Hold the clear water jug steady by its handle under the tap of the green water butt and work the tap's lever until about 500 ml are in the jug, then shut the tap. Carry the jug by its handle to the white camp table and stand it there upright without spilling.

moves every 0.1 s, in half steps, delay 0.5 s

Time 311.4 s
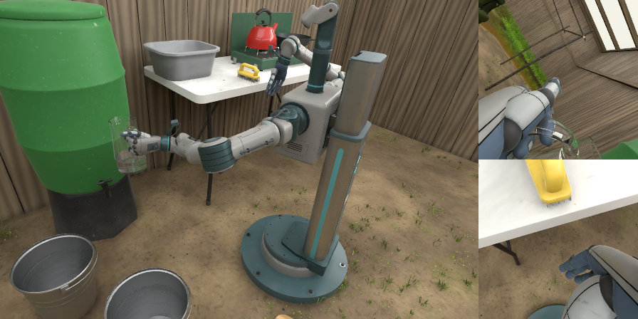C531 R540612619464572441501564577093t515490622i521603619m504605623r487605619l472601598e634604633 L397626500411479540542495591000t554400578i521465577m505473557r489476549l473466564e486606436

L536424570507514503500
L536426568507514503500
L536428568507514503500l500500498
L536428568504514501500
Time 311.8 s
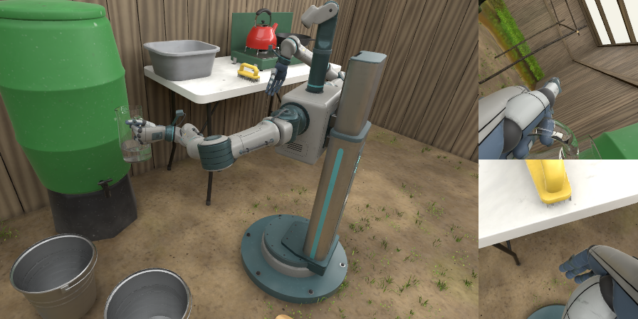C531 R540612619464572441501564577093t515490622i521603619m504605623r487605619l472601598e634604634 L400618508413478544546494588000t554400578i521465577m505473557r489476549l473467563e485605437

L538428570504514501500
L540430570506514501500
L540432570506514501500l500500498e478482543
L540432570506514501500
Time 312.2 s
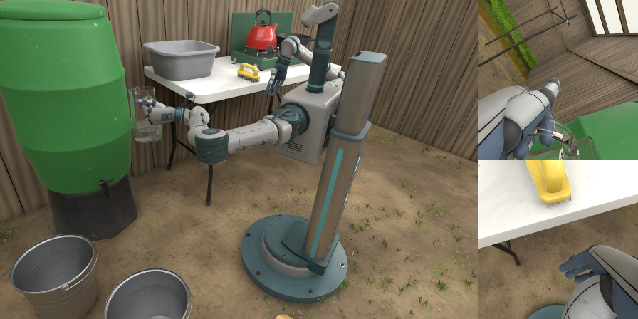C531 R540612619464572441501564577093t515490622i521603619m504605623r487605619l472601598e634604633 L409602525419476553556492582000t554400578i521465576m505473557r489476549l473467563e482602441

L540436570506514501500
L545436573507514503500
L545440573507514503500l500500498
L547446574506516501500
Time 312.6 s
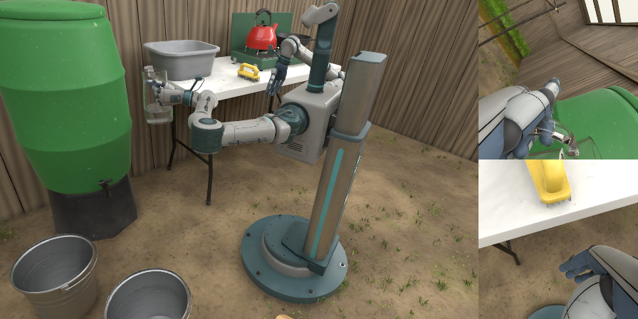C531 R540612619464572441501564577093t515490622i521603619m504605623r487605619l472601598e634604634 L417588540425475561564491576000t554400578i521465577m505473557r489476549l473468562e478597448

L550448576506516501500e487480560
L552456577506516501500
L552464579506516501500l500500498
L557470581506516501500
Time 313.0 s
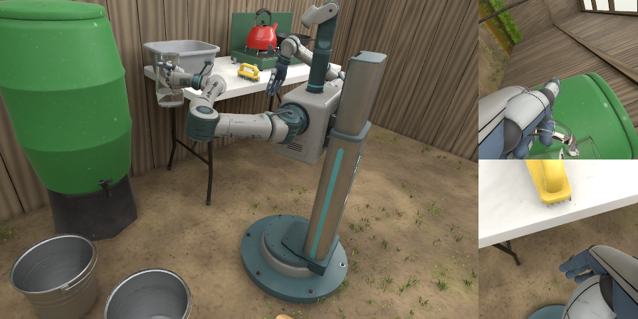C531 R540612619464572441501564577093t515490622i521603619m504605623r487605619l472601598e634604634 L426575556432473568572490569000t554400578i521465576m505473557r489476549l474468561e473591459

L559476580506516501500
L559482580506516499500e501490569
L559486580506516499500l500500498e504496571
L558492578506516499500e508498572
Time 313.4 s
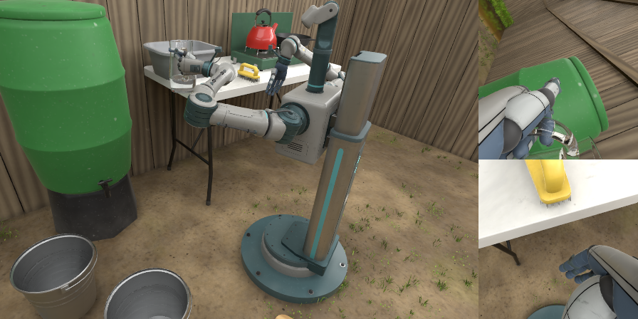C531 R540612619464572441501564577093t515490622i521603619m504605623r487605619l472601598e634604634 L437565573440471574579490560000t554400578i521465576m505473557r489476549l474469561e471586472

L558498578506516501500e509502567
L551508574504514499500e510508563
L546518566502512500500l499500498
L534526550502510500500
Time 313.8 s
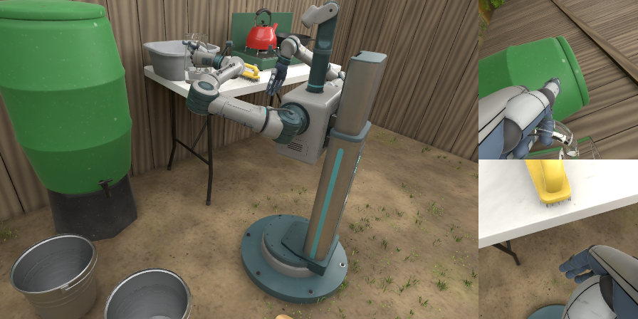C531 R540612619464572441501564577093t515490622i521603619m504605623r487605619l472601598e634604634 L447561589448469580585489551000t554400578i521465577m505473557r489476549l474469560e471582487

L518530531
L507528513l500500498
L503522504i501500493
L502520498
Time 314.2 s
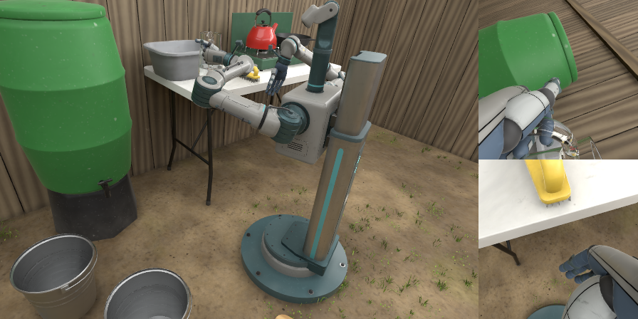C531 R540612619464572441501564577093t515490622i521603619m504605623r487605619l472601598e634604633 L461562609459467585591489540000t554400578i521465576m505473557r489476549l474469559e473583502

L501516494504502497500l500500498
L501510494
L501512494500500498500i501500494m500499496r500499497
L501508496496498499500t502501500i501498500m500498506r500498507l500498504
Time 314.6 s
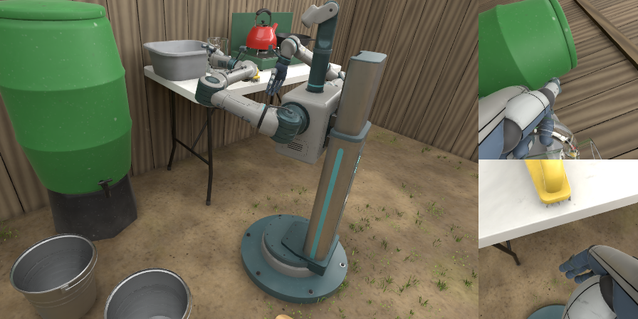C531 R540612619464572441501564577093t515490622i521603619m504605623r487605619l472601598e634604633 L466569617463468587593490536000t554400578i521465576m505473557r489476549l473470558e475585509

L502504498494498499500t507503501i500492511m500494519r500493525l500495513
L503504495488500500500t509504501i500486519m500475541r500479542l499485522
L503504493484500501500t507503501i500487516m500481530r500481533l499488518
L501508494482498500500t505502501i500482515m500476526r499477526l497483518e498496490
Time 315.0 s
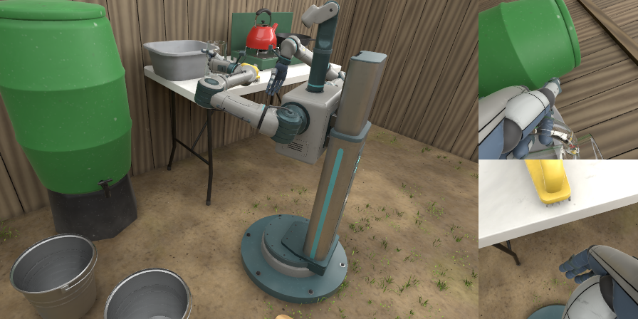C531 R540612619464572441501564577093t515490622i521603619m504605623r487605619l472601598e634604633 L466573616463467587593489535000t554400578i521465575m505473557r489476549l473471557e474586508

L501508494480498500500i500490508m500487511r499487511l498492509e498496490
L501506494480500502500i501483511m500478515r499479514l498485511
L501504494482500502500m500484509r499485509
L501504496488498500500i501490505m500488507r499488507
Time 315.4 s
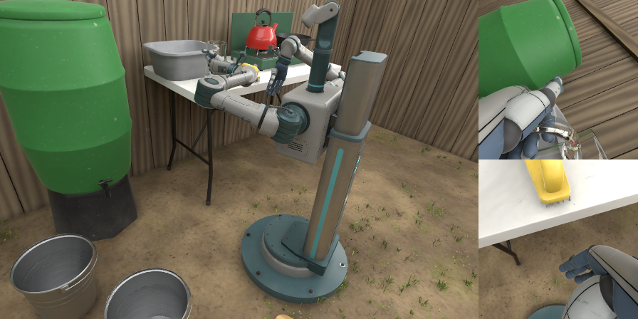C531 R541612619463572441501564577093t515490622i521603619m504605623r487605619l472601598e634604633 L467575615463472588593491536000t560402579i521458584m505466578r490469573l474465570e474585507

Li500496502l499496502
hold
hold
hold
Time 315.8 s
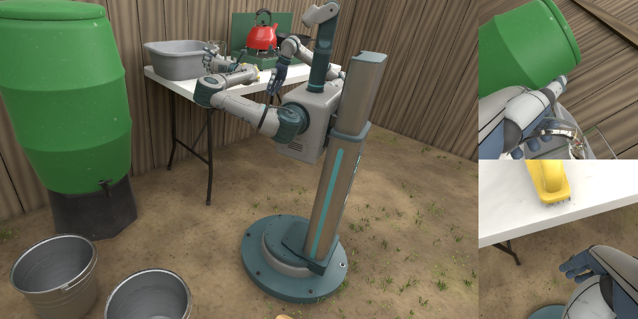C531 R541612619463572441501564577093t515490622i521603619m504605623r487605619l472601598e634604633 L467576614462484591593497538000t565404580i522441600m505441604r488445599l471449587e474584504

hold
L500502500
hold
L498502500
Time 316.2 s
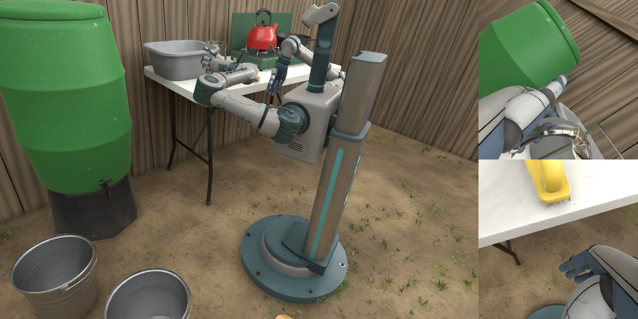C531 R541612619463572441501564577093t515490622i521603619m504605623r487605619l472601598e634604633 L467577613461489592592500539000t565404580i522431605m505429611r488433606l469440593e474583504

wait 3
L493500495
L484500491
L473500485
L468498480
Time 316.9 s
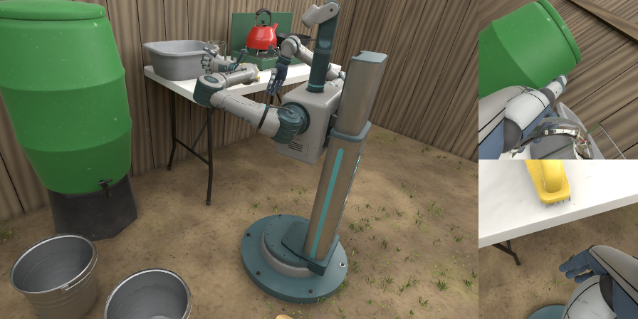C531 R541612619464572441501564577093t515490622i521603619m504605623r487605619l472601598e634604633 L467577613461489592592500539000t565404580i522431605m505429611r488433606l469440593e474583504

L467492466
L470486451i501482504m500480504r499481505l498485503
L476482440i501481504m500479505e491506434
L481480434l498487503e492512430
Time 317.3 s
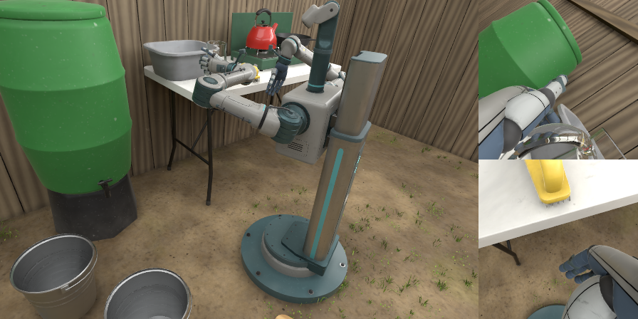C531 R541612619464572441501564577093t515490622i521603619m504605623r487605619l472601598e634604633 L464577612461489592592500539000t565404580i522431605m505429611r488433606l469440593e473584502

L486480438m500493501r500494500e497506433
L488482447
L491486465l500499500
L494494479
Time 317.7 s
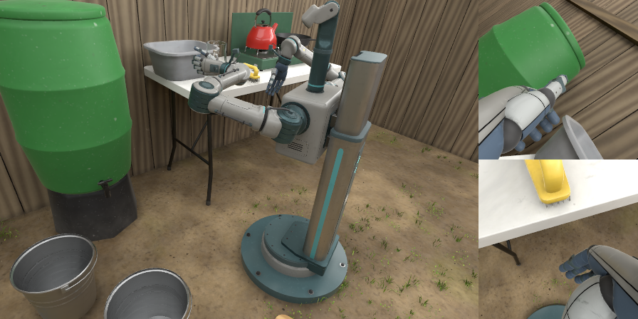C531 R541612619463572441501564577093t515490622i521603619m504605623r487605619l472601598e634604633 L458576603461489592592499539000t565404580i523422608m505419614r487424609l468432595e471585493

L498498490
hold
hold
hold
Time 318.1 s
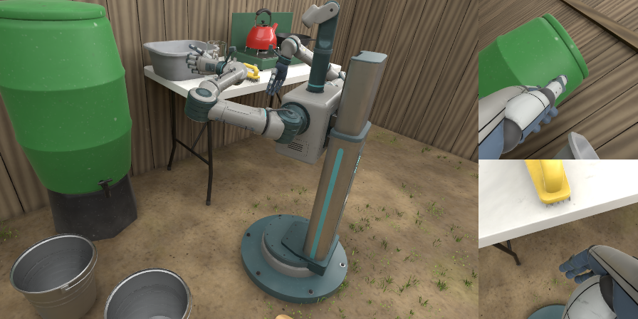C531 R541612619463572441501564577093t515490622i521603619m504605623r487605619l472601598e634604633 L455572591461489592592499539000t565404580i523412609m505407616r487414611l467424597e470586479

hold
hold
hold
hold
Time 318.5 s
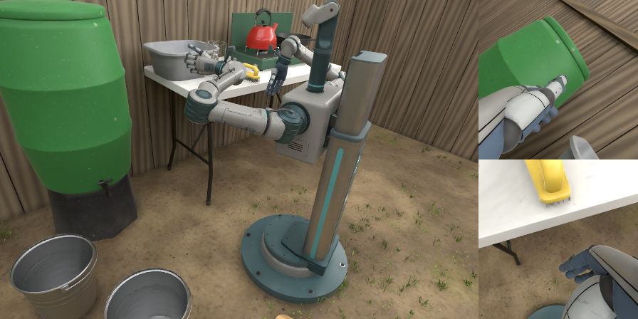C531 R541612619463572441501564577093t515490622i521603619m504605623r487605619l472601598e634604633 L454571589461489592592499539000t565404580i523412609m505407616r487413610l467423596e470586476

hold
hold
hold
hold
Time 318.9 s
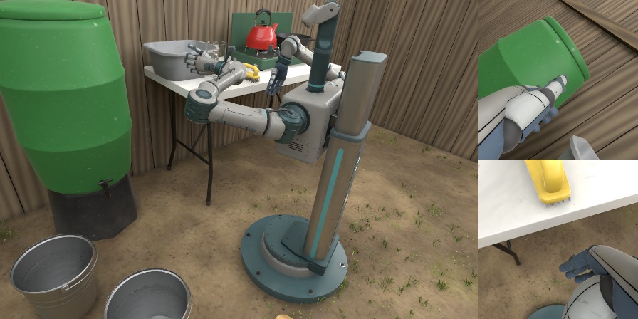C531 R541612619464572441501564577093t515490622i521603619m504605623r487605619l472601598e634604633 L454571589461489592592499539000t565404580i523412609m505407616r487413610l467423596e470586476

hold
hold
hold
hold
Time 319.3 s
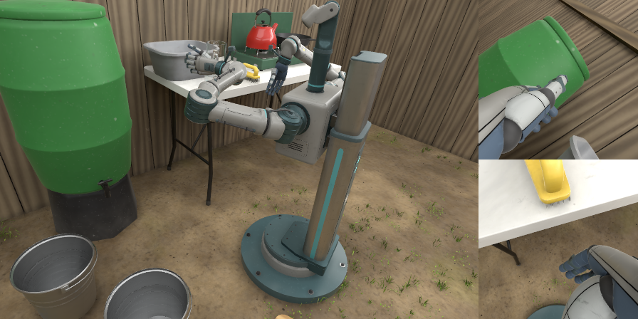C531 R541612619464572441501564577093t515490622i521603619m504605623r487605619l472601598e634604633 L454571589461489592592499539000t565404580i523412609m505407616r487413610l467423596e470586476

done
